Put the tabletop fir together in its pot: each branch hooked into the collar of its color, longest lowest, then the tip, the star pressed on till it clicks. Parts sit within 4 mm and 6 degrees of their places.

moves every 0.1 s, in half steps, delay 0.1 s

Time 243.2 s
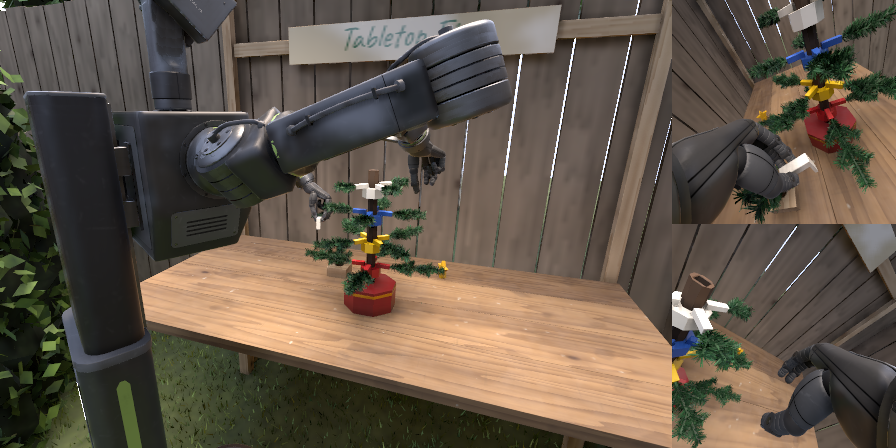C517 R552542456515598512558482579046t513510604i520568605m506568605r492534555l482533549e534495356 L489578533497596472400497500007t513472605i521452606m505451605r492464547l482465543e396514541

R546570445493452480500e492580434 L548426489507482499500
R545578447493452480500e489572443 L547428487505482498500
R542584450494452478500 L547428485504482500500e539446490
R541590452494450478500 L546428482504482500500
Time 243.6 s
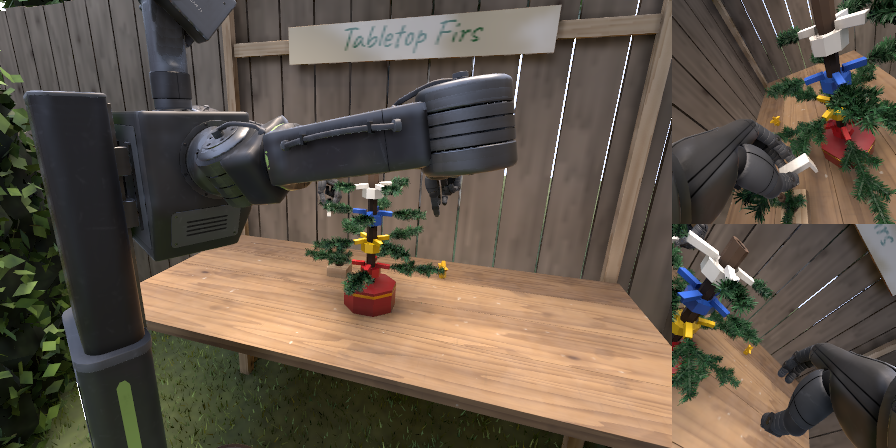C517 R560555447523596513530480593045t513510604i520568605m506568605r492534555l482533550e532507347 L498566531500597475401498489007t513472605i521452606m505451605r492464547l482465543e401507540

R540594456494450478500e491546475 L548428478506482500500t503484494i497510496r499499499
R541598458493450480500e496546483 L547428476506482500500
R539602462493452480500 L547430474507482499500
R539602462493452480500 L544430472507482499500
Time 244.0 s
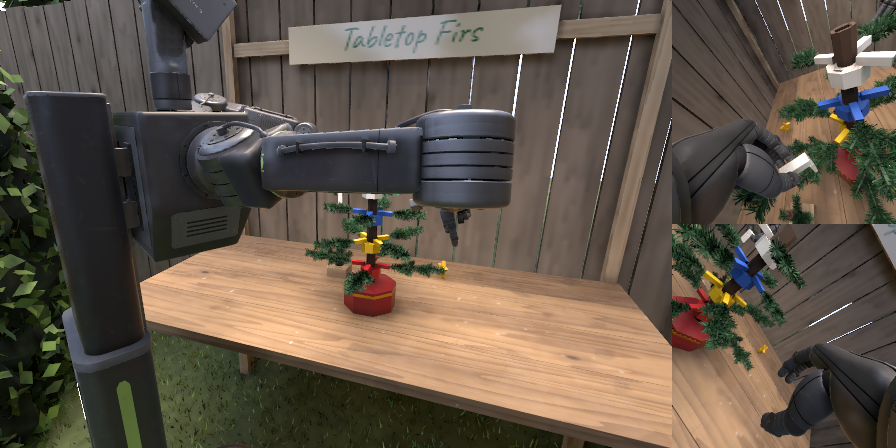C517 R566569442528595516505482598045t513510604i520568605m506568605r492534555l482533550e531514343 L505556528502598478402498480007t513472604i520452606m505451605r491464547l482465543e407498537

R539604462494452478500 L543430470507480499500
R539602464494450478500 L540430467504480500500
R539602464495450476500 L537430461504480500500
R538598466494450478500 L535432458504480500500
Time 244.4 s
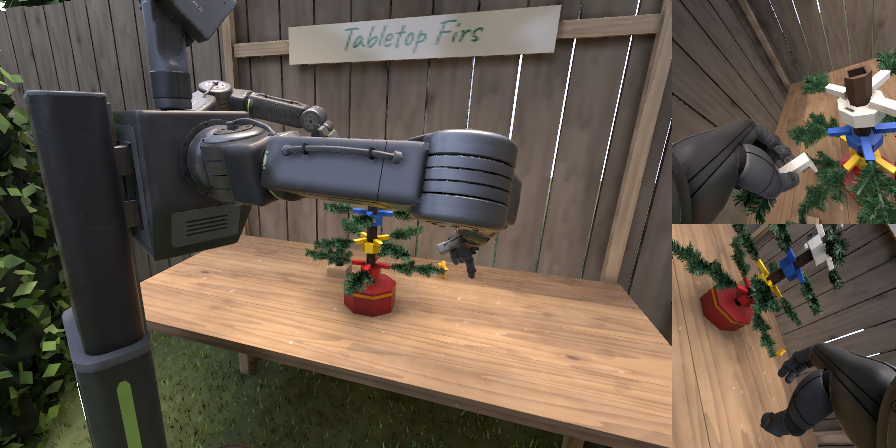C517 R573587436534592521474487596045t513510604i520568605m506568605r492534555l482533550e532520345 L512544522505598482405499469007t513472604i520452606m505451605r491464547l482465543e413490534

R538596466494450478500 L532432455507480499500
R538592466494450478500 L528444449507482499500e537448461
R539586464496450479500 L525460445504484500500e537454461
R533576466495454481500 L520482446e538466466
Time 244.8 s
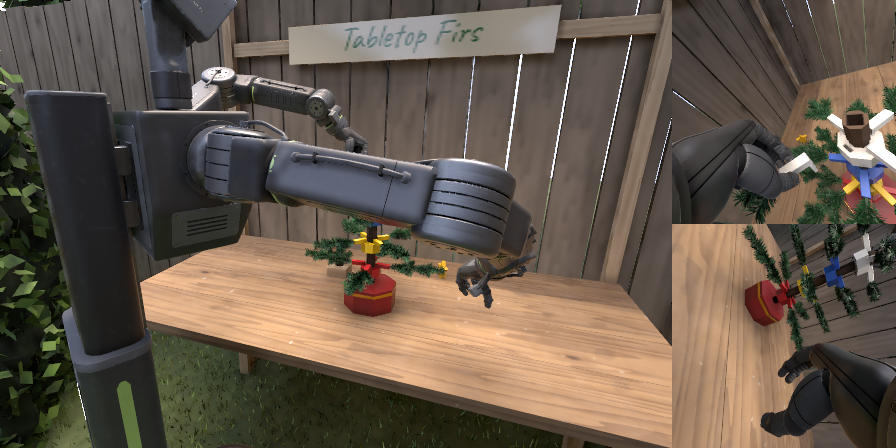C517 R579600431536589527452494587045t513510604i520568605m506568605r492534555l482533550e534528349 L517536516506599485408500460007t513472604i520452606m505451605r491464547l482465543e418482528

R529560471496462483500 L518500451502494501500e536480476
R519542480497472486500 L513512464e528490484
R512524487 Le519498490
R502510494
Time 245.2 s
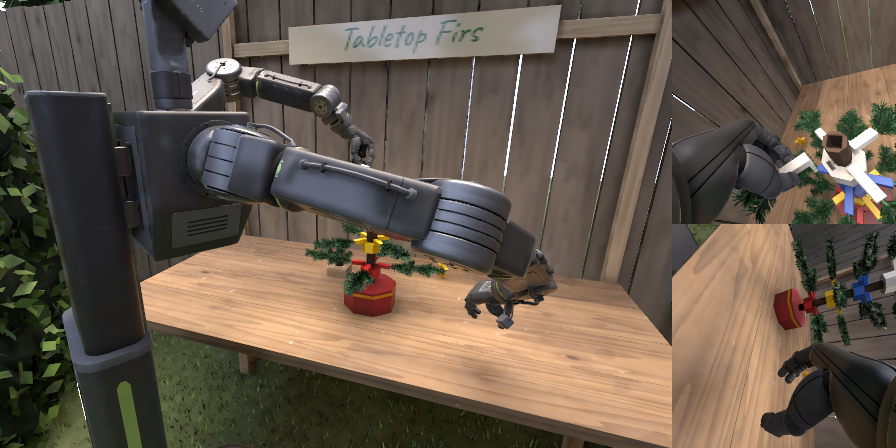C517 R583608427538587532437499577045t513510604i520568605m506568605r492534555l482533550e535533353 L520537509506599486409500458007t513472604i520452606m505451605r491464547l482465543e423479525

L497500497
hold
hold
hold
hold
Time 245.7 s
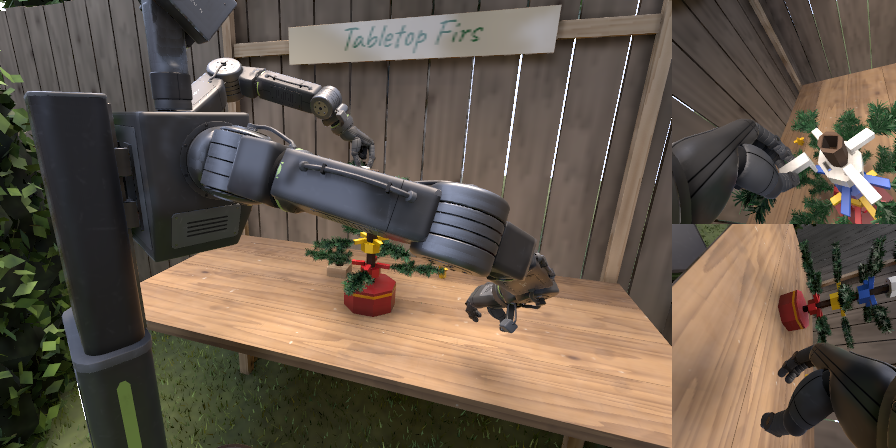C517 R583609427538587532436500577045t513510604i520568605m506568605r492534555l482533550e535533353 L520537509506599486409500458007t513472604i520452606m505451605r491464547l482465543e423479525

hold
hold
R497498501 L495500502
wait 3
L502498486500496500500t502484495m500508496
L505498476500494500500
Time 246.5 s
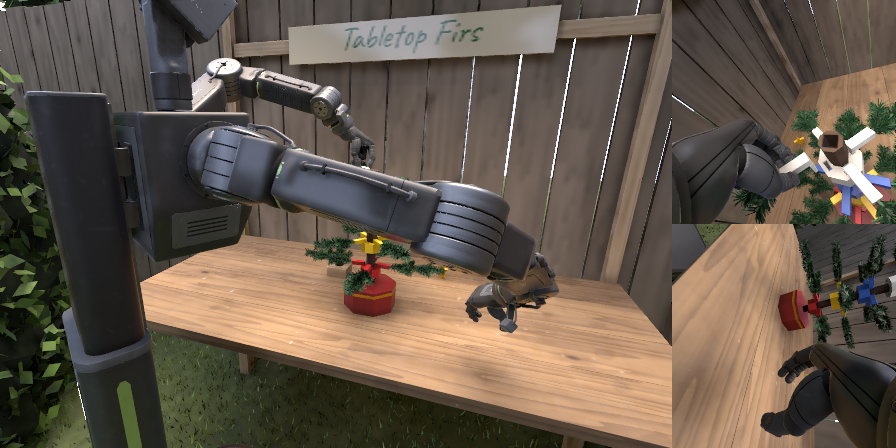C517 R583609427538587532436500577045t513510604i520568605m506568605r492534555l482533550e535533354 L520537509506599486410500457007t513472604i520452606m505451605r491464547l482465543e423479525

L506502474
L502508484
L499514493
L496522498
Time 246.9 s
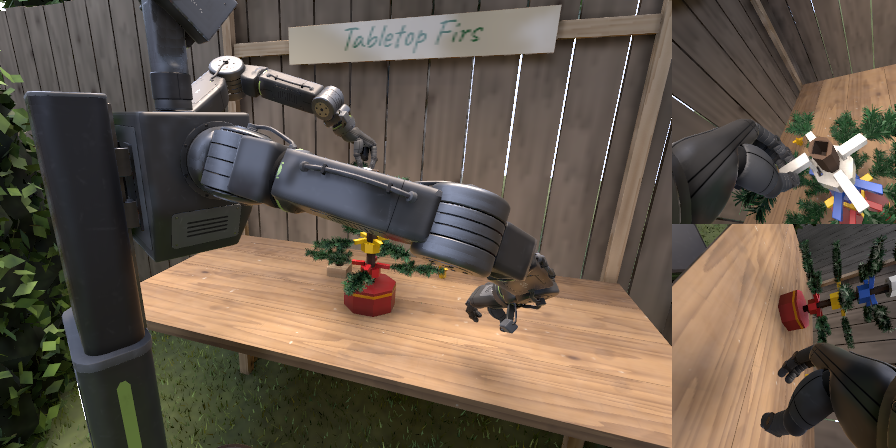C517 R584609427538587532436500577045t513510604i520568605m506568605r492534555l482533550e535533354 L521538506507599486410500456007t513472605i520452606m506452605r491464547l482465543e425478523

L496528500
L496532500
L498536499
L498536499
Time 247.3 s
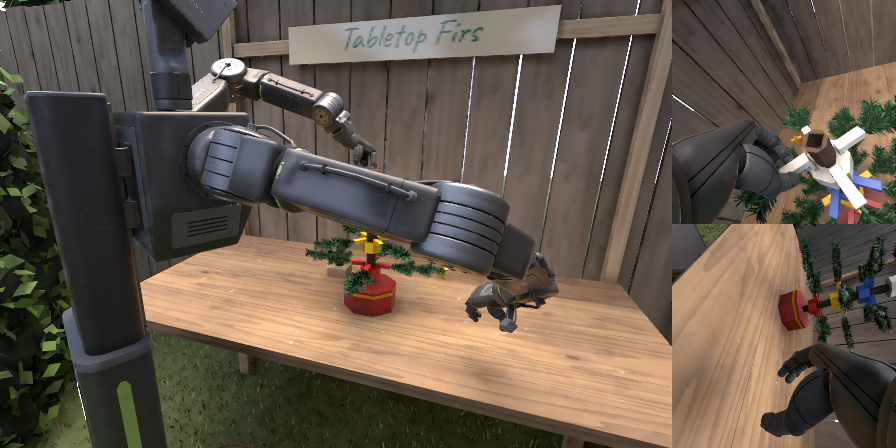C517 R583609427538587532436500577045t513510604i520568605m506568605r492534555l482533550e535533354 L521543506507599486410500455007t513472605i520452606m506452605r491464547l482465543e426480524

L497528501
L496516500
hold
hold
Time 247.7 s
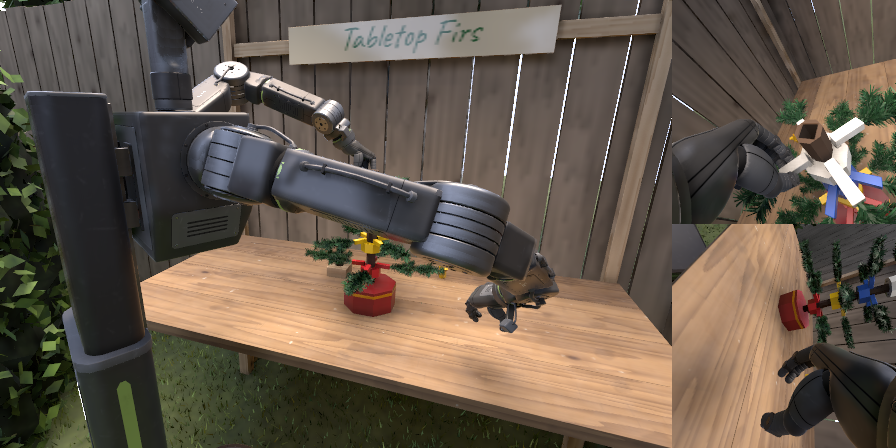C517 R583609427538587532436500577045t513510604i520568605m506568605r492534555l482533550e535533354 L521547506507599486410500455007t513472605i520453606m506452605r491464547l482465543e427481524

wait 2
Lt501492498i499505499m499504499
Lt501500500i500501500m500501500
Lt500501500i500499500m500499500
Lt500502500i500498500m500498500
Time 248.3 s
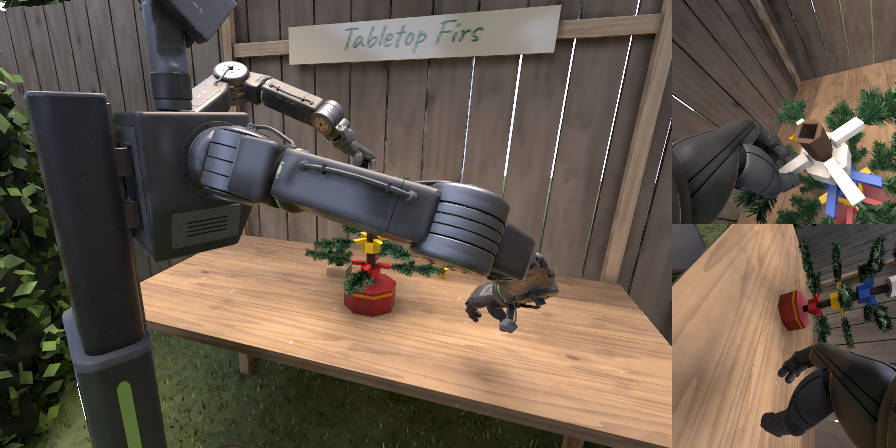C517 R583609427538587532436500577045t513510604i520568605m506568605r492534555l482533550e535533354 L521547506507599486410500455009t513473605i520452606m506451606r491464547l482465543e427481524

Lt500502500i500497500m500497500
L497496501t500502500i500497500m500497500
L494484504t500507499i500491499m500492499r500501503l500502502
L491470511t500511499i500487499m500488499l500501502e487488499
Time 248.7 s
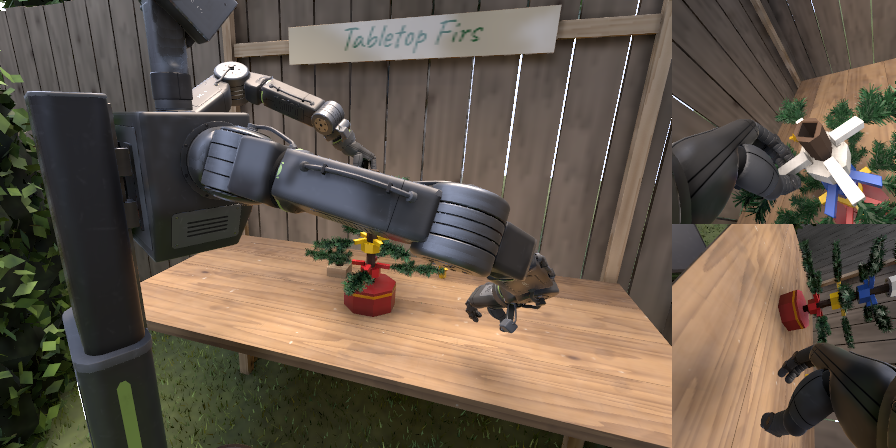C517 R583609427538587532436500577045t513510604i520568605m506568605r492534555l482533550e535533354 L521547506506599486410500455015t513476605i520449606m506448605r491464547l482465543e427481524

L484450528501502498500t500509500m500489500r500502506l501502505
L478436549503504499500r500500504l500501503
L469438576507514499500m499498500r500500503
L462456599511522500500r500500502l500500501
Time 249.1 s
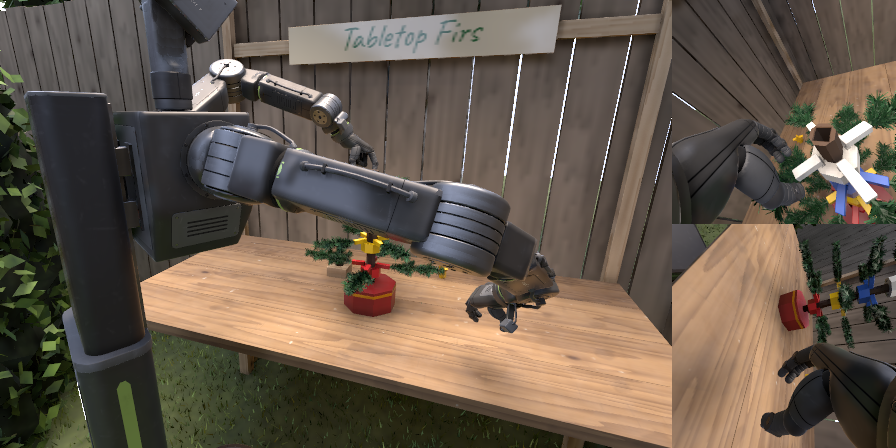C517 R583609427538587532436500577045t513510604i520568605m506568605r492534555l482533550e535533354 L519540510507599487410501457036t513485605i520437605m506437605r491465552l482467547e421480526

L462490614517530501500l501500501e447538539
L463526621519536501500r500500502e458552539
L470560615521538502500l500500501
L476586605521540502500r500500501l500500501
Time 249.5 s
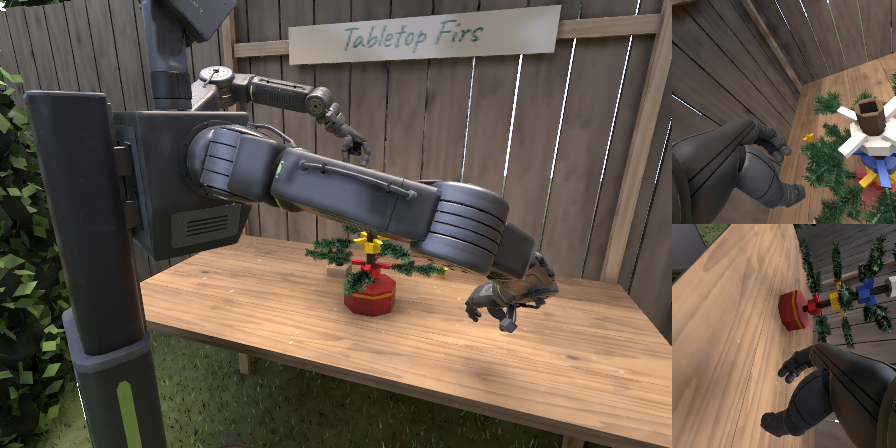C517 R583609427538587532436500577045t513510604i520568605m506568605r492534555l482533550e535533354 L513538528505600494404503472036t513485605i520436605m505437605r491465554l482467548e414487532

L481608589522538500500r500501501l500500501
L483622577522536500500
L486630561522536500500l501500501e506578522
L484636550522536500500e510576517
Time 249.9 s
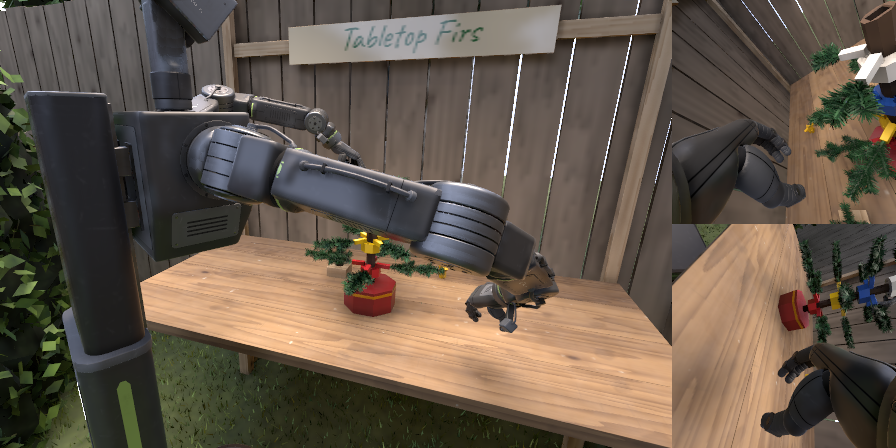C517 R583609427538587532436500577045t513510604i520568605m506568605r492534555l482533550e535533354 L511555542504600504400504492036t513485605i520436605m505437605r491466555l482467549e412499537

L481640536522536500500e512574513
L478644523522538500500e506578511
L469640507522538500500e503576510
L462634493522540500500e493572508
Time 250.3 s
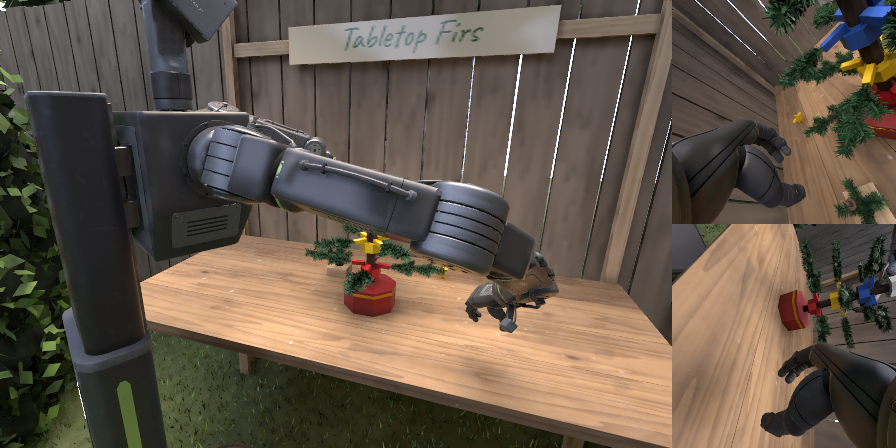C517 R583609427538587532436500577045t513510604i520568605m506568605r492534555l482533550e535533354 L509577548505599514401503513036t513485605i520436605m505437605r491466556l482467550e413511539

L457612483520536499500e487552505
L460584477515530500500
L471552482511520500500
hold
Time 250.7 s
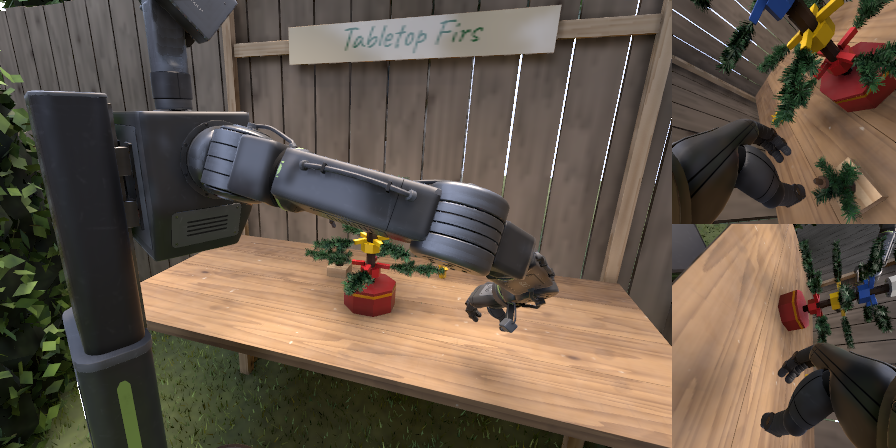C517 R583609427538587532436500577045t513510604i520568605m506568605r492534555l482533550e535533354 L503594547509597523405501532036t513485605i520436605m505437605r491466556l482467550e411518540

L492510494
hold
hold
hold
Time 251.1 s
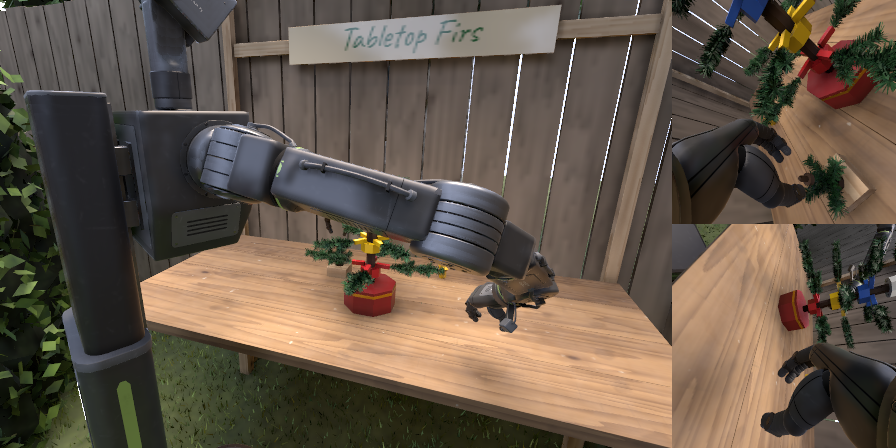C517 R583609427538587532436500577045t513510604i520568605m506568605r492534555l482533550e535533354 L502596546509597524406500535036t513485605i520436605m505437605r491466556l482467550e411518540

hold
hold
L499498497
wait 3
L499514502
L500530506
L502546512
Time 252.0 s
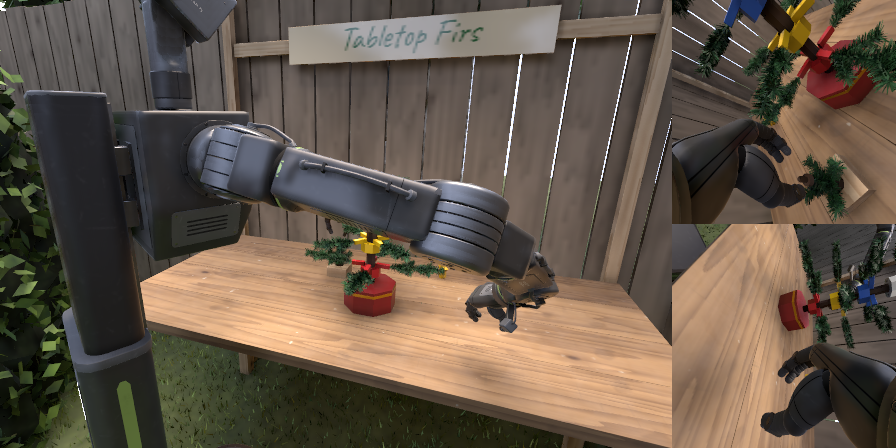C517 R583609427538587532436500577045t513510604i520568605m506568605r492534555l482533550e535533354 L502598546509597524406500534036t513485605i520436605m505437605r491466556l482467550e412519540

L503552514
L502552512500498500500
L503548510
L501540509
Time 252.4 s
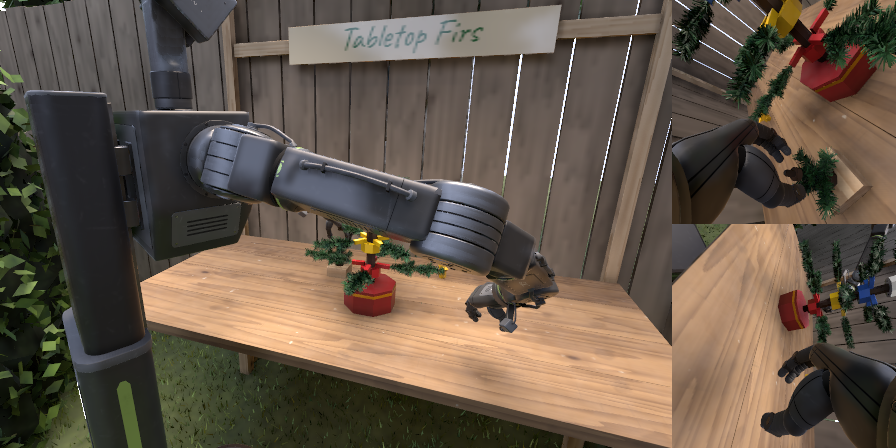C517 R583609427538587532436500577045t513510604i520568605m506568605r492534555l482533550e535533354 L503606548509597524406500534036t513485605i520436605m505437605r491466556l482467550e414525539

L499532508500500500500
L498520506
L499510502
hold
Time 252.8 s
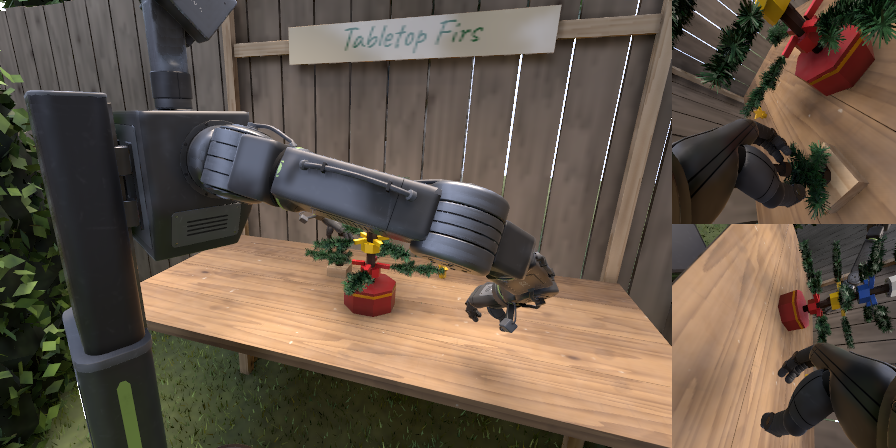C517 R583609427538587532436500577045t513510604i520568605m506568605r492534555l482533550e535533354 L503610549508597524406500534036t513485605i520436605m505437605r491466556l482467550e415529538

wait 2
Lt500496499i500502500m500502500
Lt500494499i500504500m500504500
Li500504500
Lt499496500i500504500m500504500
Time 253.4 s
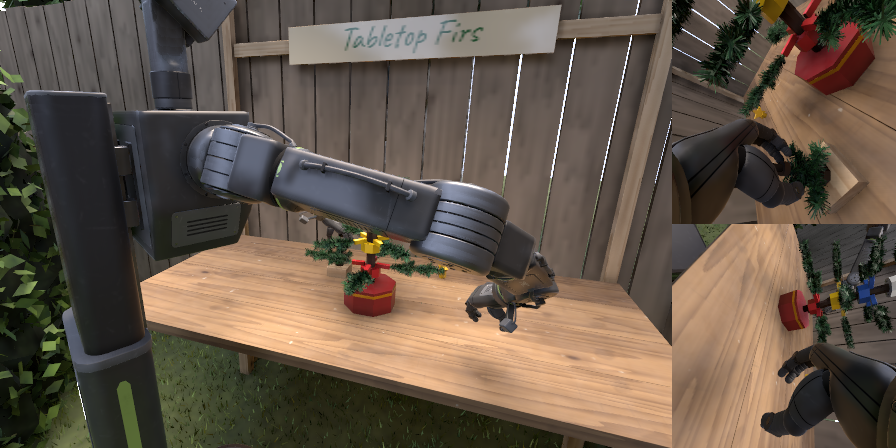C517 R583609427538587532436500577045t513510604i520568605m506568605r492534555l482533550e535533354 L503610549509597524406500534029t513481604i520439605m505440605r491466556l482467550e415529538

Lt499497500i500504500m500504500
Lt500497500i500504500m500504500
Lt500497500i500504500m500504500
Lt500501500i500504500m500504500
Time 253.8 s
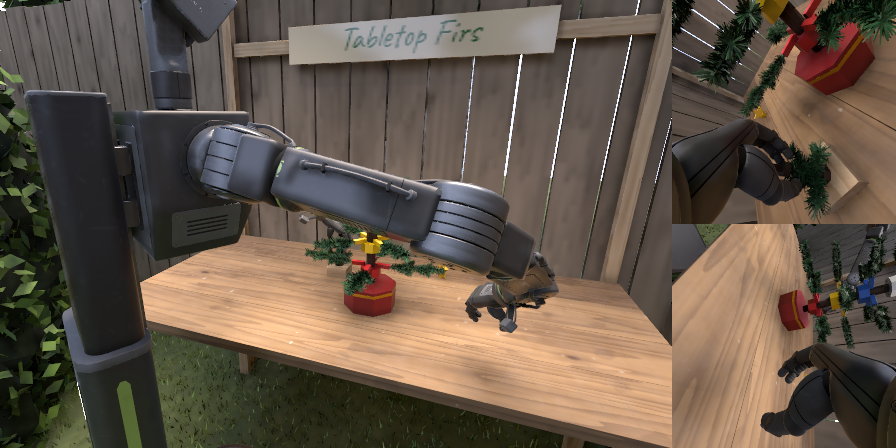C517 R583609427538587532436500577045t513510604i520568605m506568605r492534555l482533550e535533354 L503610549509597524406500534023t512479604i520443605m505444605r491466556l482467550e415529538

Lt500499500i499500500m501500500
Lt501494498i500501499m500501499r500500499l500500499
Lt501491498i500501499r500500497l500500498
Li500503499m500503499
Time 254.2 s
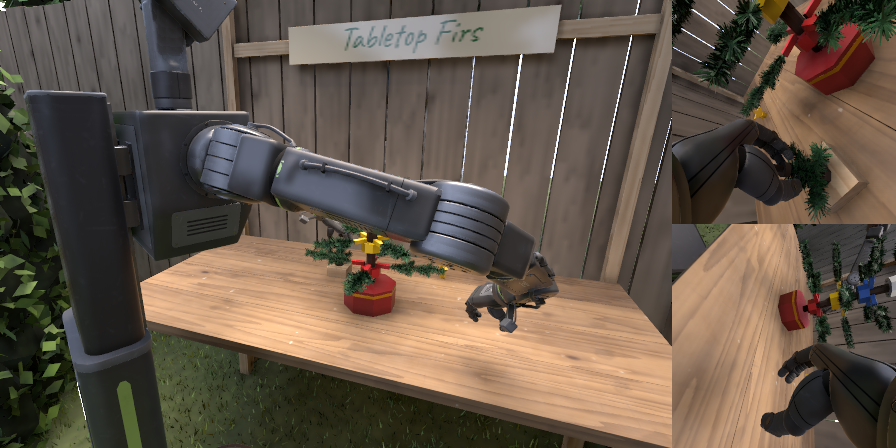C517 R583609427538587532436500577045t513510604i520568605m506568605r492534555l482533550e535533354 L503610549509597524406500534021t513477604i520443605m505444605r491466555l482467549e415529538

Li499504499l501500498
Lt500495499r500500498l501500498
Lr500500498
Lr500500498l500500498
hold
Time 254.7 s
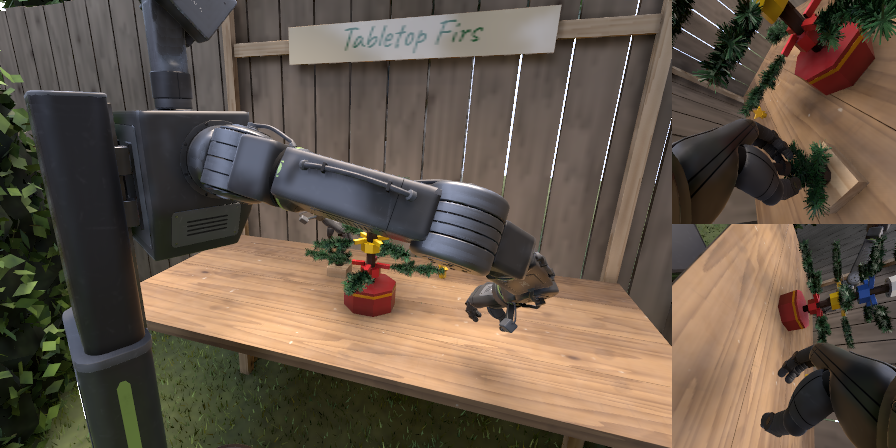C517 R583609427538587532436500577045t513510604i520568605m506568605r492534555l482533550e535533354 L503610549509597524406500534021t513477604i520443605m506445605r492466552l483467546e415529538

R496498498t500502500i500498500m500498500 Lt501494499r500499498l500499498
R490498494t500505500l500500499 L496494498
R480498485t500502500l500499500 L498488499
R469498474t500504500i500498500m500498500l500500499 L498476499
R460498466t500499500i500499500m500499500l500500501 L498462499r500499499l500499499e498478504
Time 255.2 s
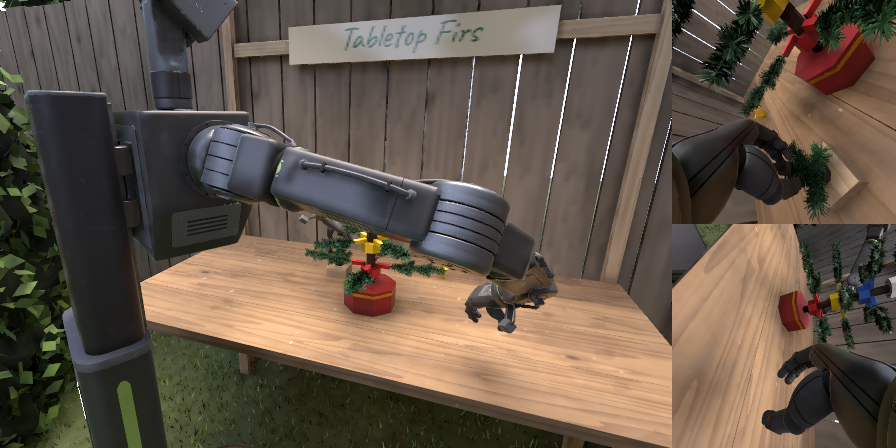C517 R582609426538587532436500577041t513513604i520566605m506567605r492534555l482533550e534533351 L503609549508597524406500534021t513477604i520443605m506445605r492466549l482466544e415528539

R455498462 L493442501501504498500e484470507
R453498461 L488426508500508496500e473468508
R460496466 L479402515499516493500e446478510
R466496473 L469382522498524488500e435480510
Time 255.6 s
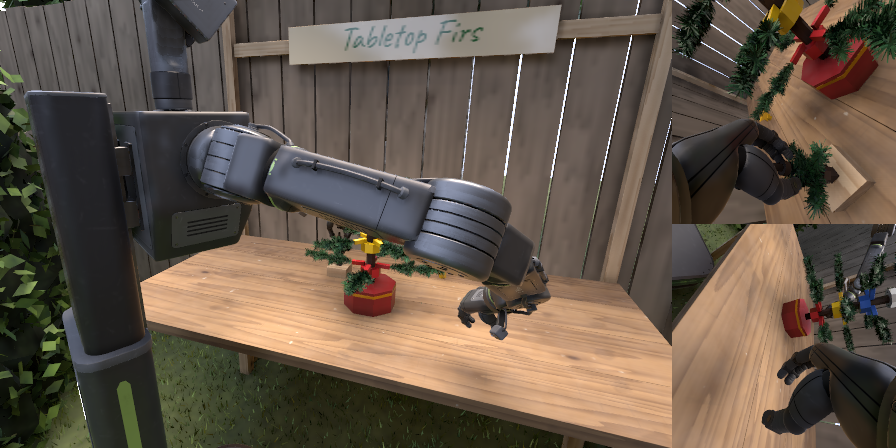C517 R576609420539586532436500577040t513513604i520566605m506566605r492534555l482533551e531530344 L502601550510596524407501536021t513477604i520443605m506445605r492465549l482465544e411523540

R477498482 L462366519499534487500
L459356509498540484500
L457352493499542482500
L460352477497544481500
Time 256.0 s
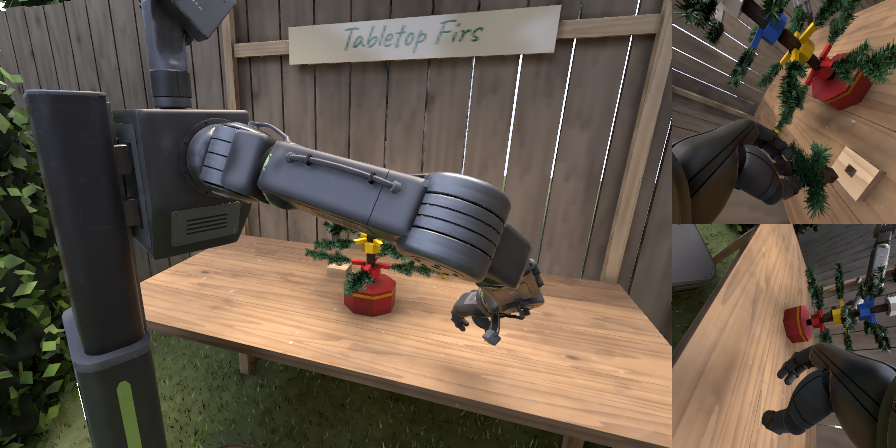C517 R572608418538586532436500577041t513512604i520566605m506566605r492534555l482533551e530529342 L498581552521596521415507551021t513477604i520443605m506445605r492465549l482465543e399520541

Re502502501 L463354459498546480500e447474498
L464358444498546480500
L469362429498546480500
L473368418497546481500
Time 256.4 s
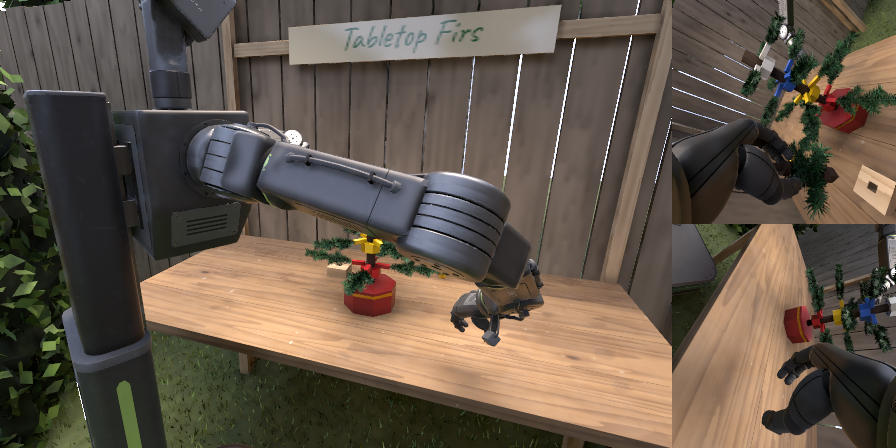C517 R572609418538587532436500577041t513512604i520566605m506566605r492534555l482533551e530529342 L493558546535593514430516570021t513477604i520443605m506445605r492465549l482465543e390516540

L477374408497548481500
L479380403497550481500e494476498
L482388402498550480500
L484396403498550480500
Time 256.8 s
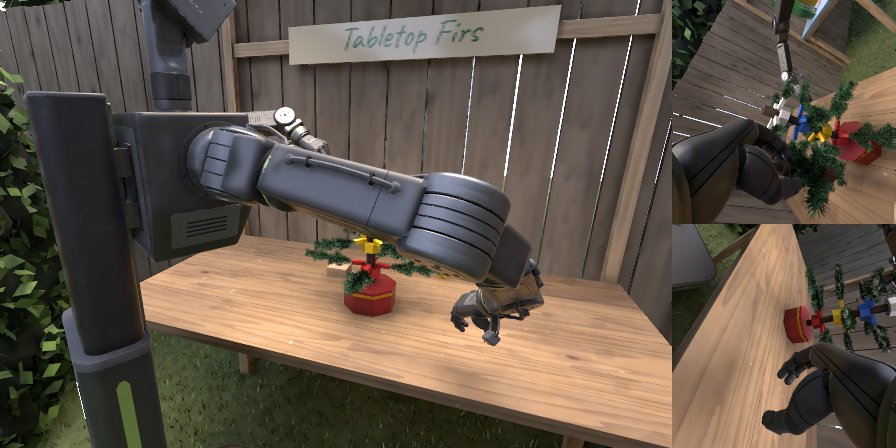C517 R572608418538587532436500577041t513512604i520566605m506566605r492534555l482533551e530529342 L490539532546589503452523585021t513477604i520443605m506445605r492465549l482465543e388513540

L487412415497544481500
R498498499 L491432433497536486500
L494456456497524490500
hold
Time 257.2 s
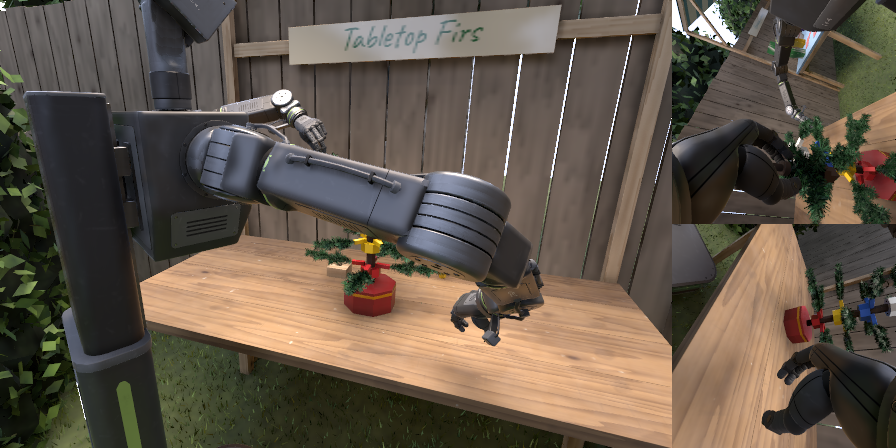C517 R572609418538587532436500577041t513512604i520566605m506566605r492534555l482533551e530529342 L488525519554584491474527593021t513477604i520443605m506445605r492465549l482465543e390511540

hold
L497496497498502499500
hold
hold
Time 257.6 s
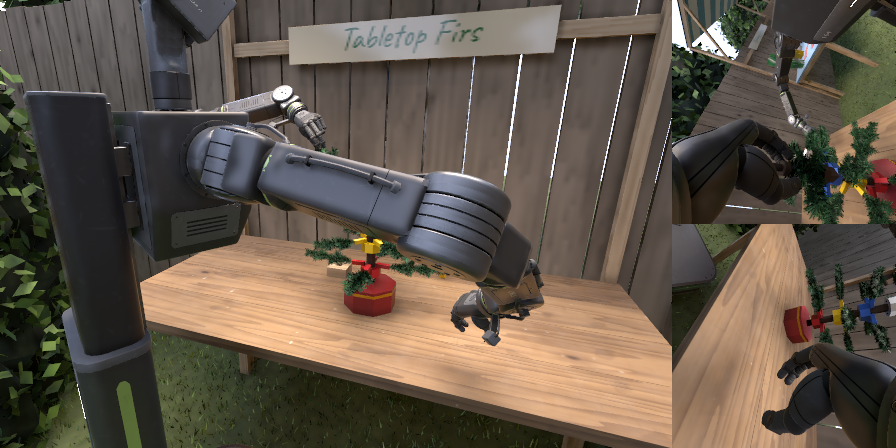C517 R572608418538587532436500577041t513512604i520566605m506566605r492534555l482533551e530529342 L488523517555583488478528594021t513477604i520443605m506445605r492465549l482465543e390511540

hold
B500497505
B501490513
B503483523
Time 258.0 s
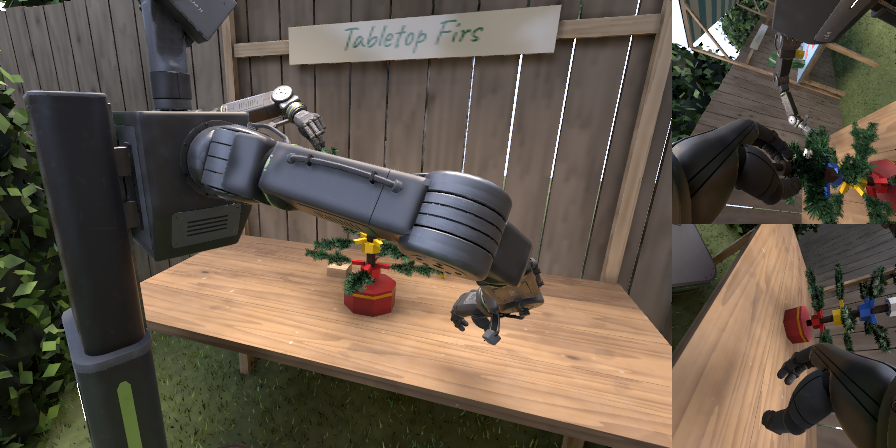C517 R573608419538587533435500576041t513512604i520566605m506566605r492534555l482533551e532529342 L487524518555583489477528593021t513477604i520443605m506445605r492465549l482465543e390511538

B504476532
B505470541
B507464549
Lt500494499i500503500m499503499 B508459557
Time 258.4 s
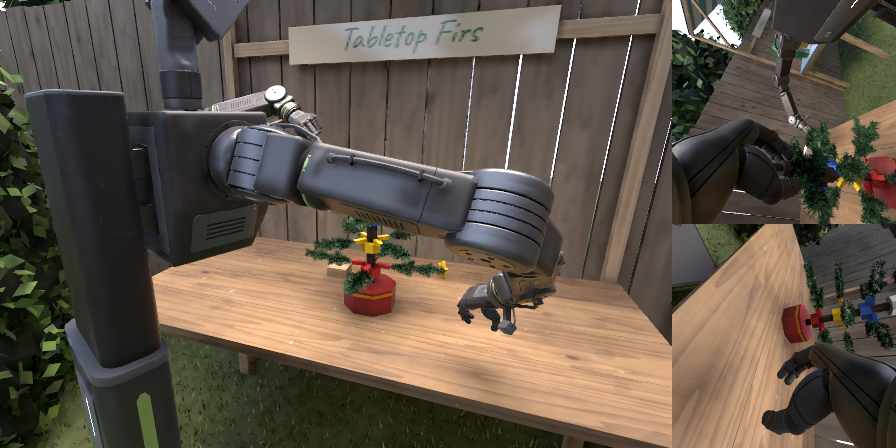C517 R582608431533587538425500566041t513512604i520566605m506566605r492534555l482533551e549529349 L484523517556583497464528589021t513477604i520443605m506445605r492465549l482465543e385511526

B509454564
B510450570
B511446574
Lt500493498i500505499m500503499 B511443578
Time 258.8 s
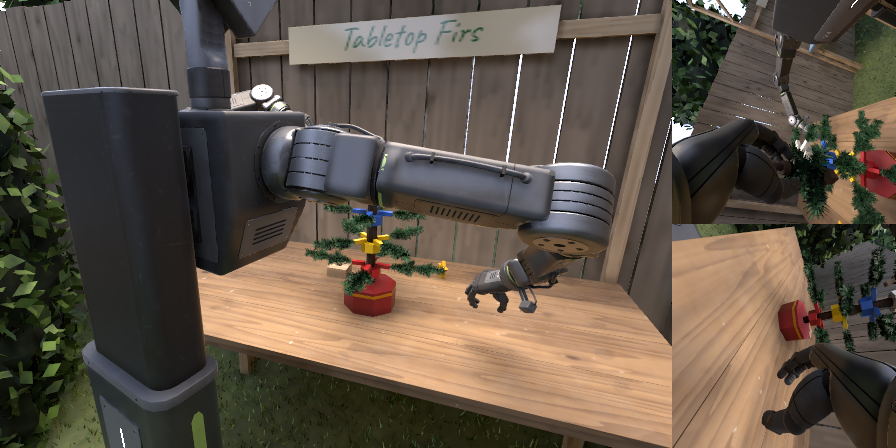C517 R591608449525587543414500551041t513512604i520566605m506566605r492534555l482533551e577529364 L479523515556583507448528581020t512477604i520443605m505445605r492465549l482465543e380511505

B512442581
B513441582
B513440582
B513440582
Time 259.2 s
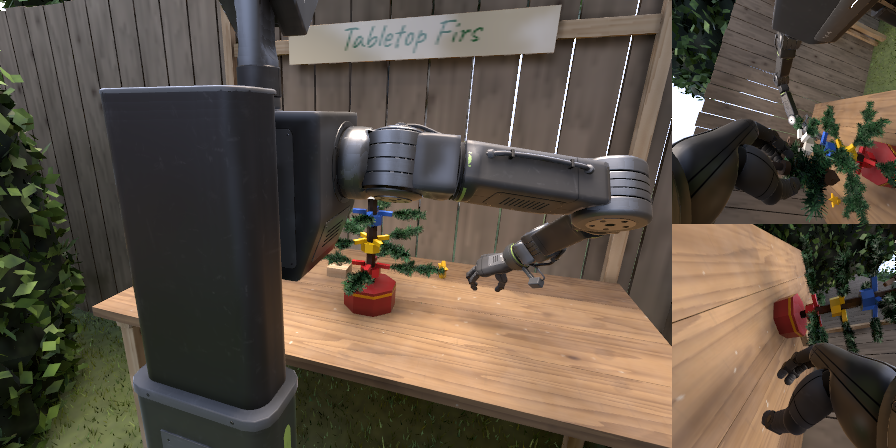C517 R599608475514587548404500529041t513512604i520566605m506566605r492534555l482533551e605529389 L474523512552583520430528566020t512477604i521444605m505445605r492465549l482465543e380511478

B512442581
B511445577
B511448573
B510451568
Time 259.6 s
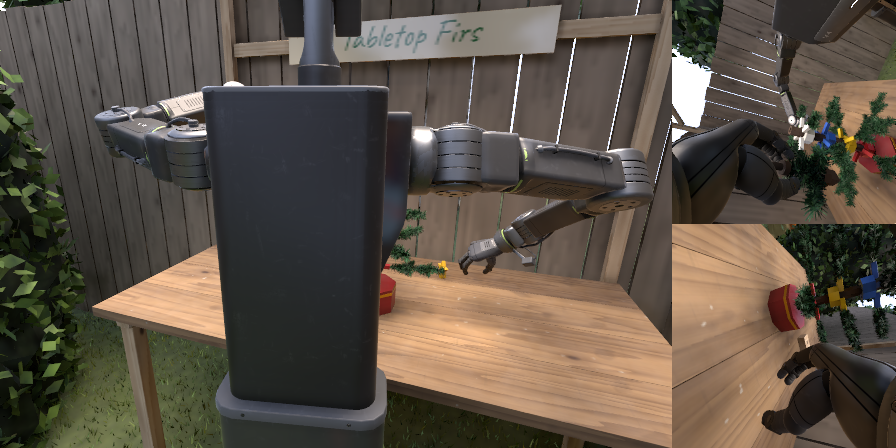C517 R600609500503587550400500506041t513512604i520566605m506566605r492534555l482533551e626529418 L470523508546583532417528548020t512477604i521444605m505445605r492465549l482465543e386511453

B509455561
Lt502494499 B507461554
B506466547
B505472538
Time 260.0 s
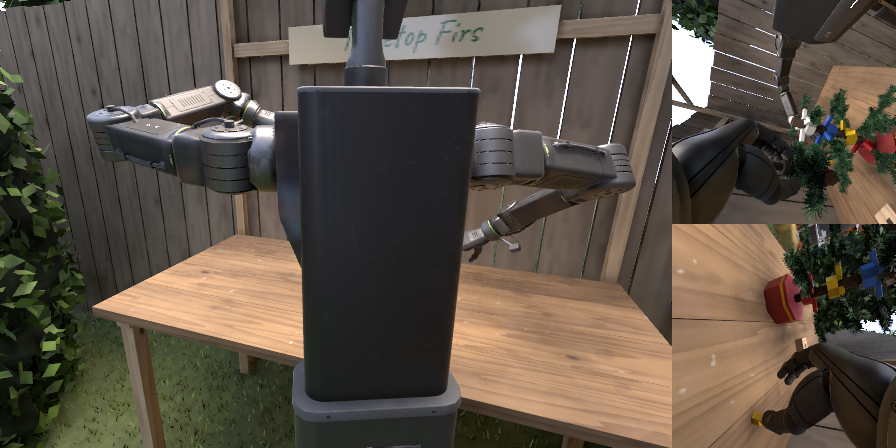C517 R597609519494587550401500489041t513512604i520566605m506566605r492534555l482533551e636529441 L467523504540583539410528534020t512477604i521444605m505445605r492465549l482465543e393511436

B503479529
B502486520
B501493510
hold
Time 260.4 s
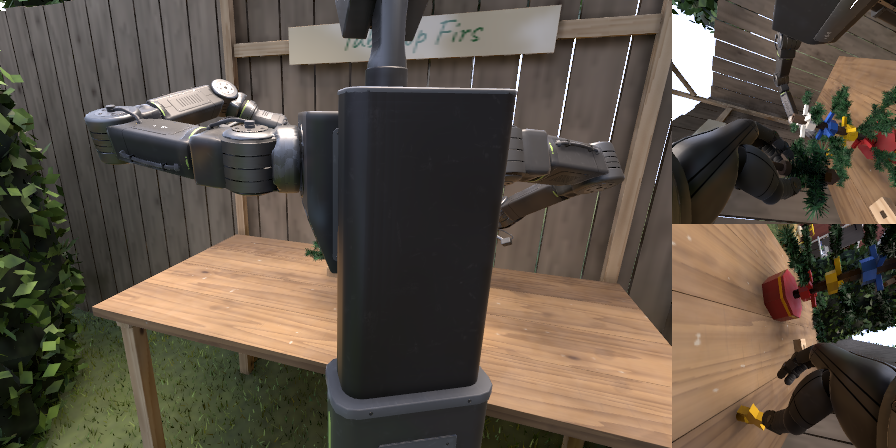C517 R595609526491587549401500483041t513512604i520566605m506566605r492534555l482533551e639529451 L466523503538583541408528528020t513477604i521444605m505446605r492465549l482465543e397511430

hold
R499504508 L523488492
R501512518 L553478487501502498500
R503522534 L586464479503504499500
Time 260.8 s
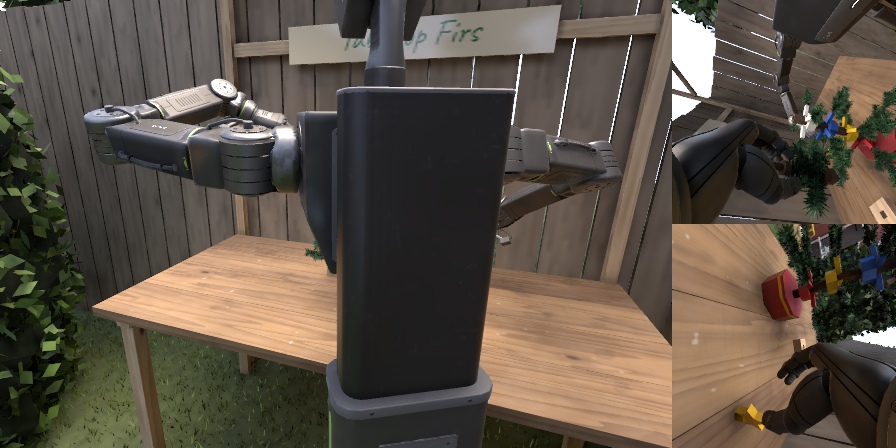C517 R594609526491587549401500483041t513512604i520566605m506566605r492534555l482533551e638530452 L469522502538583541408528528020t513477604i521444605m505446605r492465549l482465543e398511431

R505526541 L611456472503506499500e526470541
R503526540 L626450467503508499500e532464548
R502520533 L634450464503508497500e541456553
R500512522 L636448463503508497500e546452556
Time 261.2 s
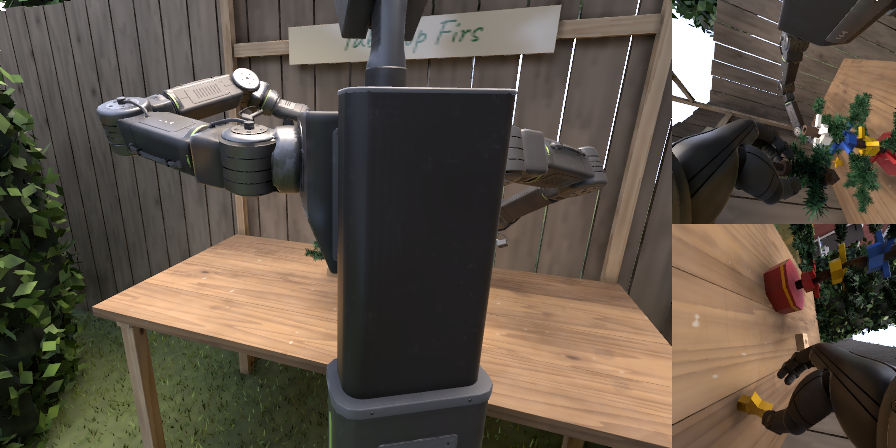C517 R595613533491587549401499483041t513512604i520566605m506566605r492534555l482533551e634533457 L487515498539582541409528532020t513477604i521444605m505446605r492465549l482465543e402506437

Re493514508 L637448461503508497500e553448556
L632452463503508497500e558446554
R501500498 L622460466
L596478472502504496500
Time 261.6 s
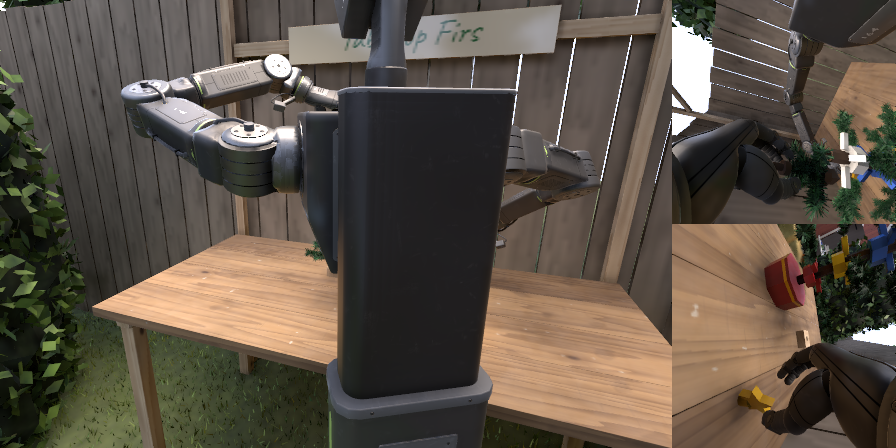C517 R595614534491587549401500483041t513512604i520566605m506566605r492534555l482533551e633535458 L508508493542582540411528535020t513477604i521444605m505446605r492465549l482465543e411497446

L565492479502504496500
L536500487
hold
hold
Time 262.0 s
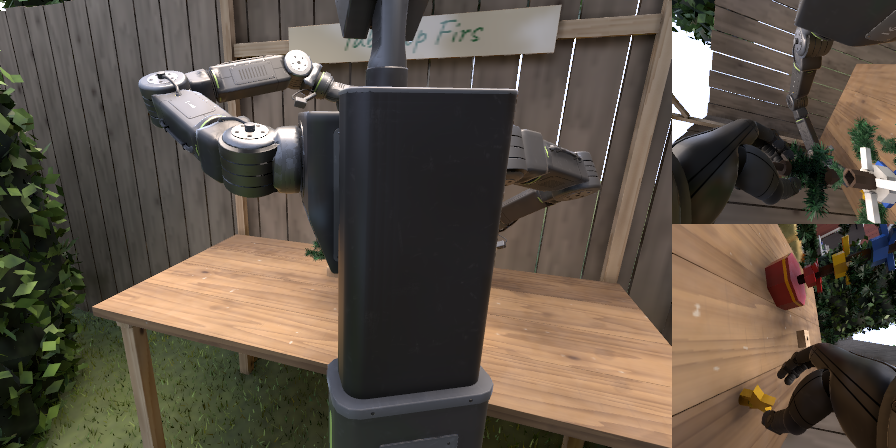C517 R595614534491587549401500483041t513512604i520566605m506566605r492534555l482533551e633535458 L516507491543581540412529537020t513477604i521444605m505446605r492465549l482465543e415495449

L500500496
hold
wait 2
Li498505499m501502500
L496498498
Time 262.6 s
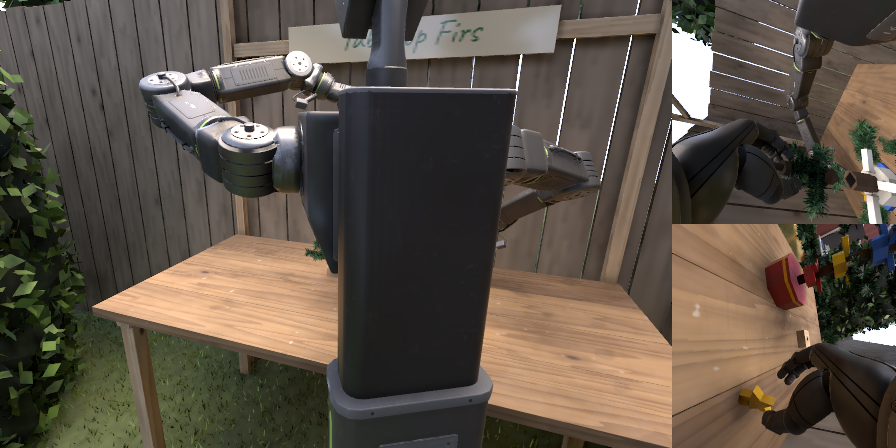C517 R595614534491587549401500483041t513512604i520566605m506566605r492534555l482533551e633535458 L517507491543581540412529537020t513477604i521444605m505446605r492465549l482465543e415495449

hold
hold
hold
R493512506t500503500i500497500m500497500 L496506498499496497500
R488526514501500498500t500505500i500495500m500495500e480530518 L496514498497494497500
